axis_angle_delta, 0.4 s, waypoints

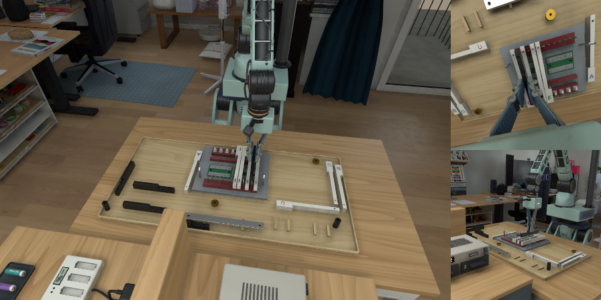R 444 55 113, 0 0 -100, -1 -100 0, 10. Base. Camera 1150 56 779, -73 -10 -68, -14 99 0

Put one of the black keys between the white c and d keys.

position: 0.2 0.1 -0.2; rotation: -0.53 -0.83 -0.18 0.1; gripper: 0.0
base: 0.0 0.0 0.0
